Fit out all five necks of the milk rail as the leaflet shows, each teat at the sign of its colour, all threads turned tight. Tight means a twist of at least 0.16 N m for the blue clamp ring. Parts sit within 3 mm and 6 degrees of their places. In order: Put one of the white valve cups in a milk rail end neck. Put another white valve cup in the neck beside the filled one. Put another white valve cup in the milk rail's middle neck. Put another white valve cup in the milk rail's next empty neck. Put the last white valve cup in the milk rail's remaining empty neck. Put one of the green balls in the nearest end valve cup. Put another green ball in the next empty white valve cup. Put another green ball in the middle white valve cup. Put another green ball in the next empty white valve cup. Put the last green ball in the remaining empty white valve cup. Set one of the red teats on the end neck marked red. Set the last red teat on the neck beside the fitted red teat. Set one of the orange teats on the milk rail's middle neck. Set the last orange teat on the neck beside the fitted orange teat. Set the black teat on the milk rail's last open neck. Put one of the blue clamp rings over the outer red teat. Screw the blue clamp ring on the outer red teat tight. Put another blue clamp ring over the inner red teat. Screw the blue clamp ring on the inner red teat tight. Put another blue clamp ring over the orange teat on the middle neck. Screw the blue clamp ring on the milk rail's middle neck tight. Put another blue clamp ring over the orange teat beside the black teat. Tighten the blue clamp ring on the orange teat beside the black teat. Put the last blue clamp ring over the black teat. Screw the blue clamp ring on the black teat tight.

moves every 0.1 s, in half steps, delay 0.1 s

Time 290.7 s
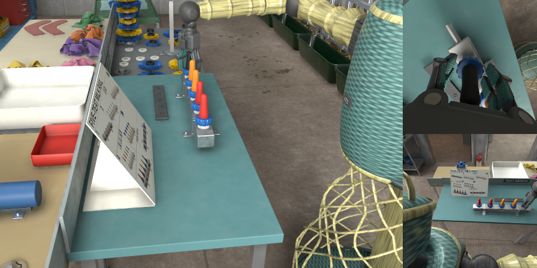C530 R491650659500600500584500446064e605589696

R502498498502406500500e500506502
R500498498500402500500
R500500498500400500500
R500498498500400500500
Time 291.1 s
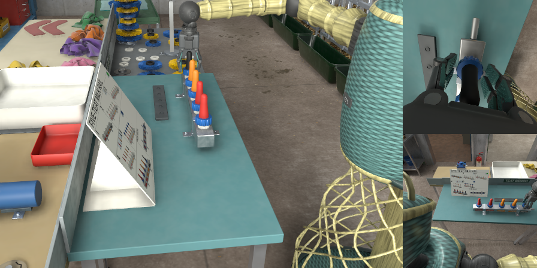C530 R491650659500600500598500517064e605590696

R502498498500402500500
R500498498500402500500e500506502
R500498498500402500500
R500500498500402500500
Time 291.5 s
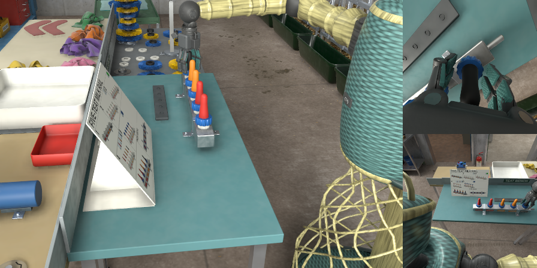C530 R491650659500600500552500586064e605590696

R500498498500400500500
R502498498500402500500
R502498498500402500500
R500498500500400500500e500506502
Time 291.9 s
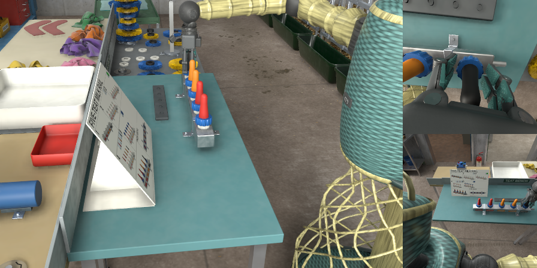C530 R491650659500600500488500599064e605589696

R500500500500402500500
R500500500500402500500
R500498498500402502500
R502498498500402502500
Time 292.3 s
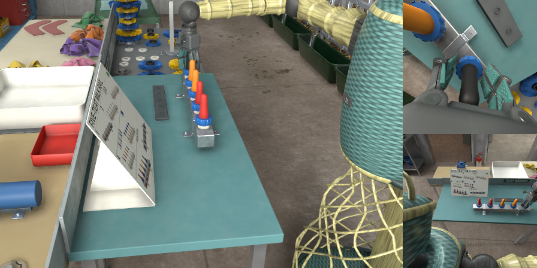C530 R491650659500600500423500564064e605590696

R502498498500400500500e500506502
R500498498502402500500
R500500498502402500500
R500498498500402500500
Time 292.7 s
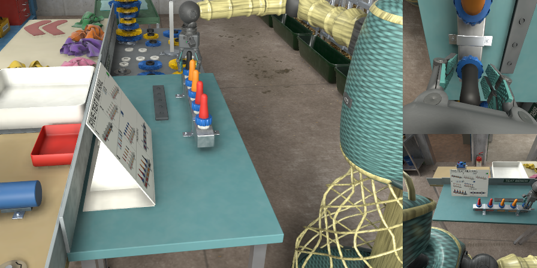C530 R491650659500600500400500493064e605590696

R502498498500402500500
R500498500500402500500
R500498500500402500500e500506502
R500500498500410500485
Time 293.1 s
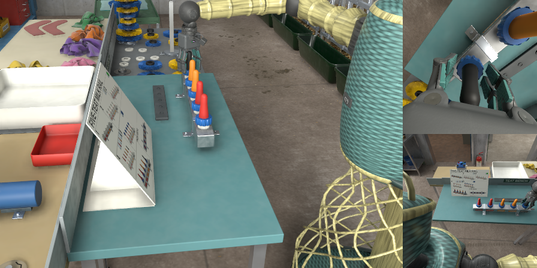C530 R491650659500600500432500427064e605590696

R502500498500444500500
R500498498500488500500
R502498498500538500500
R502498498500578500500
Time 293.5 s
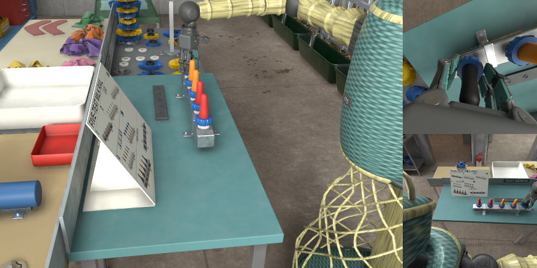C530 R491650659500600500442500419054e605590696

R502498498500596500494
R500498498500600500500e500506502
R500498498500598500500
R500498498500598500500
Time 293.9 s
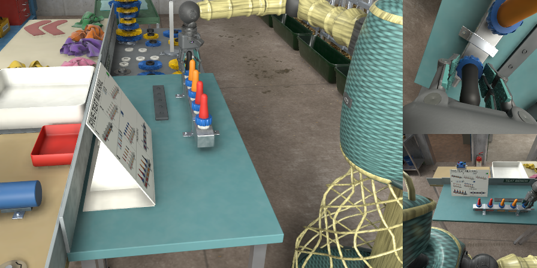C530 R491650659500600500402500480054e605590696

R500498498500598500500
R500498498500600500500
R500498498500600500500
R500498498500598500500e498504500
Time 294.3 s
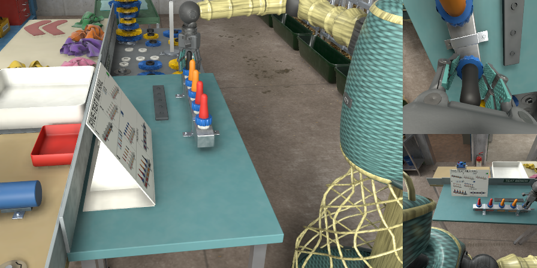C530 R491650659500600500415500553054e605589696

R500498498500598500500
R500498498500598500500
R498498498500600500500
R498498498500600500500e498504500
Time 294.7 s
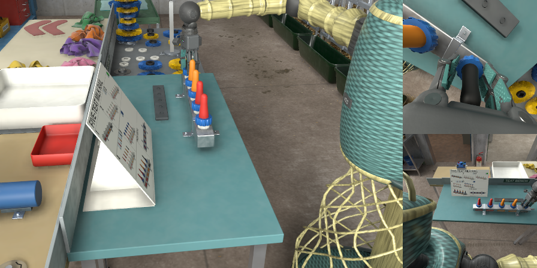C530 R491650659500600500475500597054e605589696

R498498498500600500500
R498498498500598500500
R498498498500598500500
R498498500500598500500
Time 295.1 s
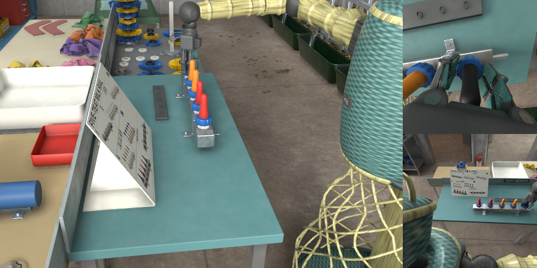C530 R491651659500600500549500587054e605590696

R498498500500598500500e500504502
R498498500500600500500
R498498500502600500500
R498498500502598500500
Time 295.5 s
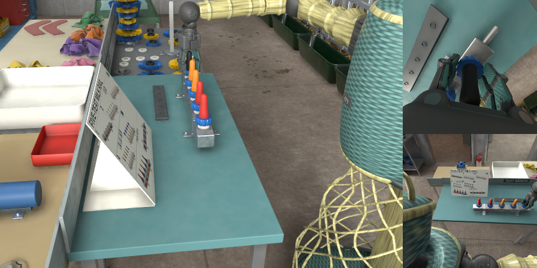C530 R491651659500600500595500530054e605590696

R498498500502598500500e500504502
R500498500502600500500
R500498500500598500500
R500498500500590500510
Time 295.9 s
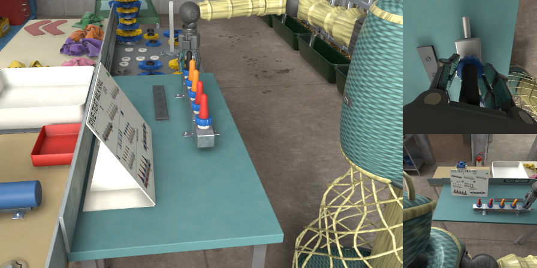C530 R491651659500600500590500456054e605590696

R500498500500554500500
R500498500500512500500
R500498498500462500500
R500498498500422500500e498506500
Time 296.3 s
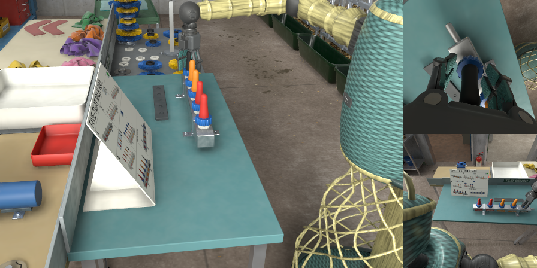C530 R491651659500600500584500446064e605589696

R500498498500404500500
R502500500502400500500
R502498500502402500500
R500498498500402500500
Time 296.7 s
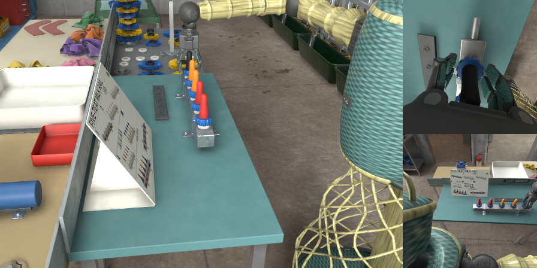C530 R491651659500600500598500518064e605590696

R500500498500402500500e500504502
R500500498500402500500
R502500498500400500500
R500498498500400500500
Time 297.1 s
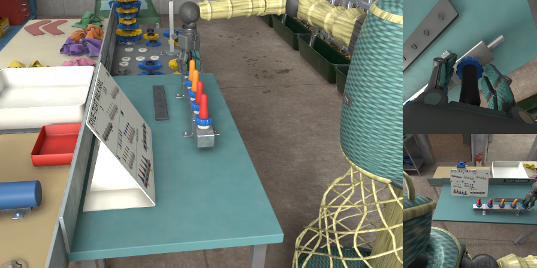C530 R491651659500600500559500581064e605590696

R500498498500402500500e500506502
R500498498500402500500
R502500500500402500500
R500498498500402500500
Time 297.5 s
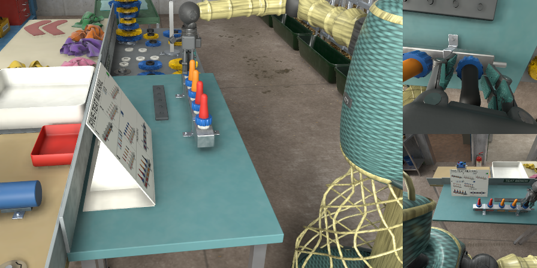C530 R491651659500600500487500599064e605590696

R502498498500402500500
R500498498500402500500e502502502
R500498500500402502500
R500500500500402500500
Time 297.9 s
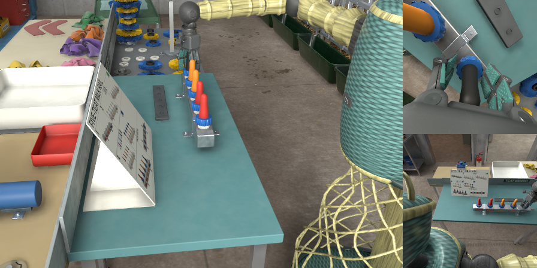C530 R491651659500600500422500563064e605590696

R502498498500402500500
R500498496500400500500e500506502
R500498498500402502500
R500500500500402500500
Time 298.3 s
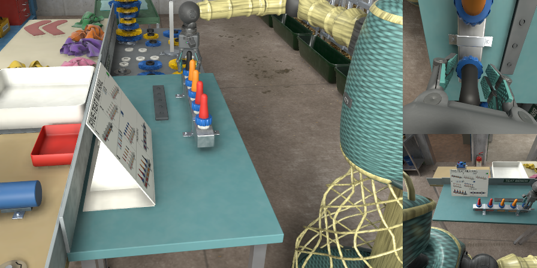C530 R491651659500600500400500492064e605590696

R500498500502402500500
R502498498500402500500
R502498498500402500500e500506502
R500498498500412502500
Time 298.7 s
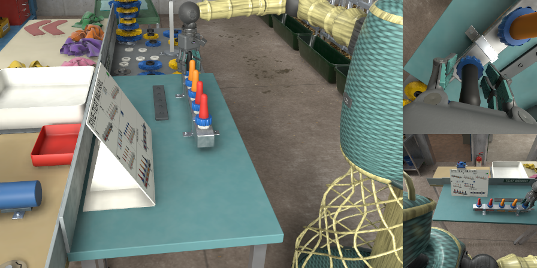C530 R491651659500600500439500420064e605590696

R500500498500446500500
R500498498500482500500
hold
hold
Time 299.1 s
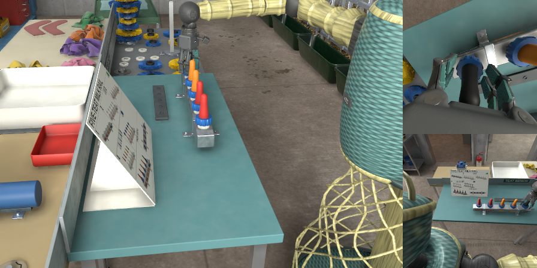C530 R491651659500600500453500412064e605590696

R502498500500500500485
R500498500500506500500
R500498498500540500500
R500500498500578500500
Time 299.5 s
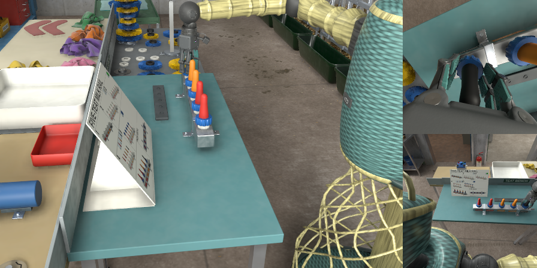C530 R491651659500600500442500419054e605590696

R500500498500596500500
R500500498500598500494
R500500498500600500500e500506502
R500500498500598500500
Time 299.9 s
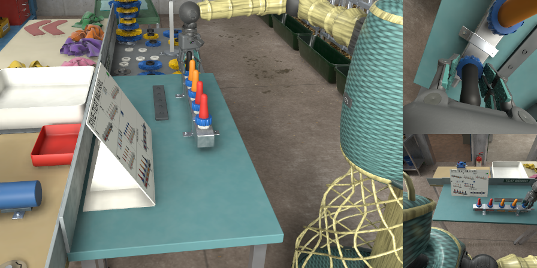C530 R491651659500600500402500480053e605590696

R500500498500598500500
R500500498500598500500
R500500498500600500500
R500500498500600500500e498504500
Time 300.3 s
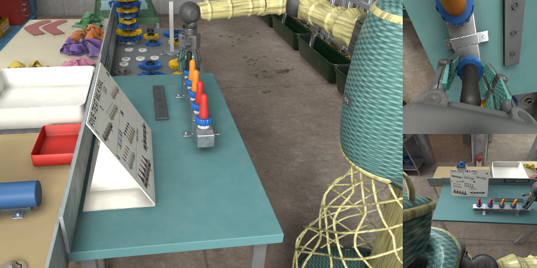C530 R491651659500600500415500553053e605589696

R500500498500598500500
R500500498500598500500
R498500498500598500500
R498500498500598500500e498502500
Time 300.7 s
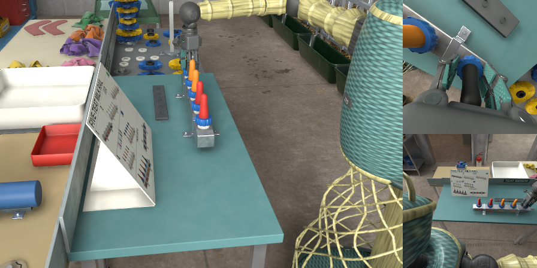C530 R491651659500600500474500597053e605590696

R498500498500600500500
R498500498500600500500
R498500500500598500500
R498500500500598500500e500504502
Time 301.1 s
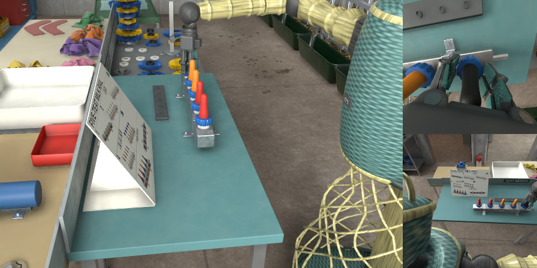C530 R491651659500600500548500588053e605589696

R498500500500598500500
R498500500500598500500
R498500500500600500500
R498500500500600502500e500506502
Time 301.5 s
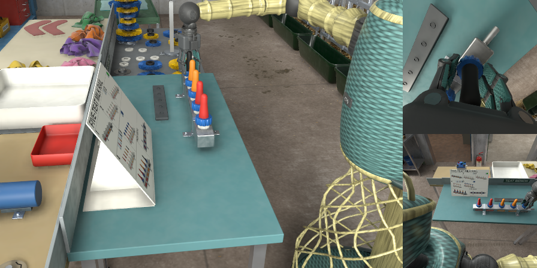C530 R491651659500600500595500530053e605589696

R500500500500600500500
R500500500500598500500
R500500500500598500500
R500500500500592500500
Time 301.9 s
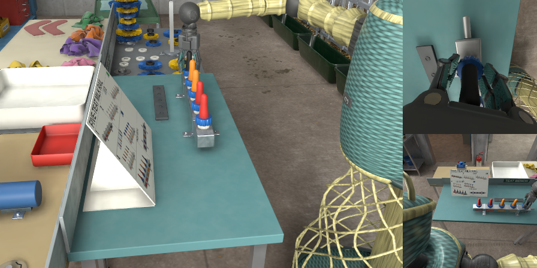C530 R491651659500600499591500458054e605590696

R500498498502560500504
hold
hold
hold
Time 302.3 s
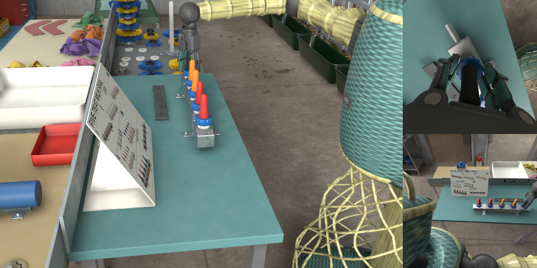C530 R491651659500600500578500437054e605589696

hold
hold
R500498498500504500524
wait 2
R500496500
R500484500
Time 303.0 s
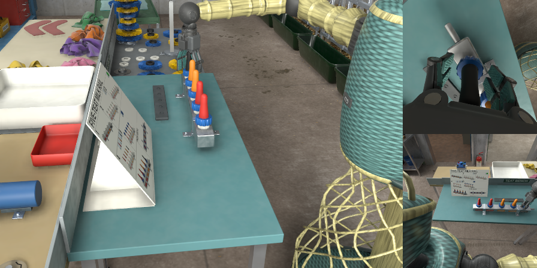C530 R491651659500600500577500436078e605589696

R500466498
R502436498e502498502
R502410498
R510396499
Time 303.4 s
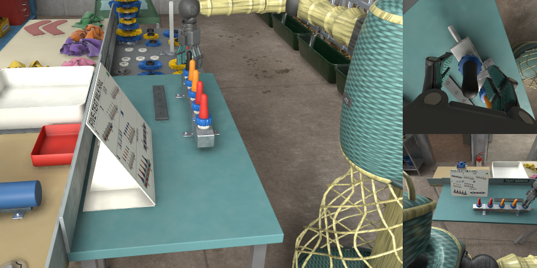C530 R491641659500600500577500436078e605588696

R518388500
R534394503
R549404504
R551424505
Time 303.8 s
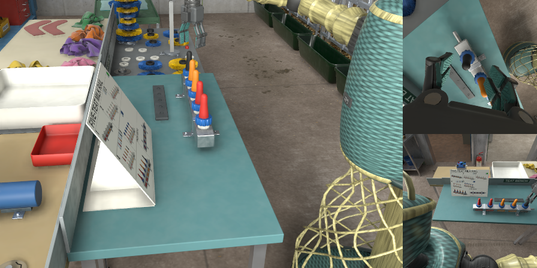C530 R496618660500600500577500436078e610584697

R543444504
R530470501
R520488500
R510498501
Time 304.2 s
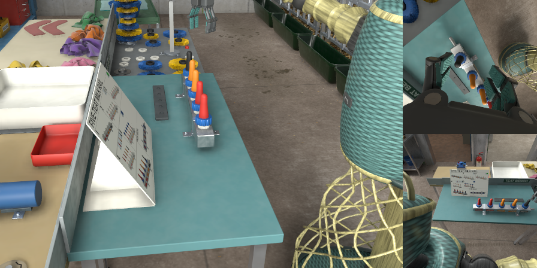C530 R505607661500600500577500436078e615584698

R504500500
R502500498
hold
hold
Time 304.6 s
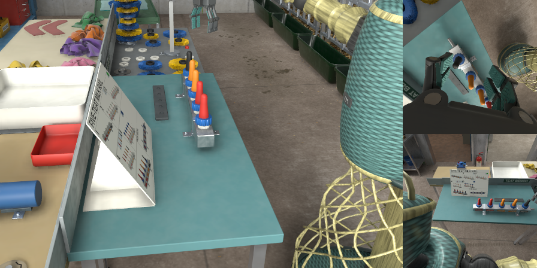C530 R506607661500600500577500436078e615584698

hold
hold
hold
hold
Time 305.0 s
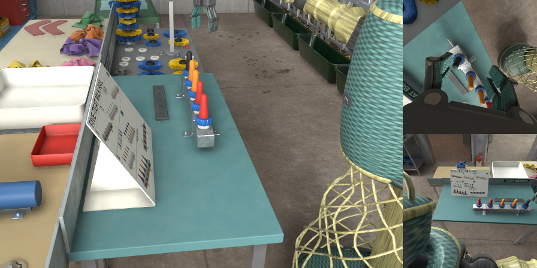C530 R506607661500600500577500436078e615584698

hold
hold
hold
hold
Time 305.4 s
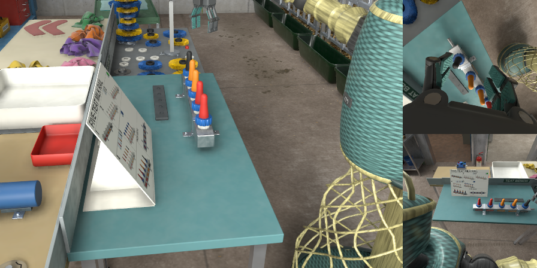C530 R506607661500600500577500436078e615584698

done
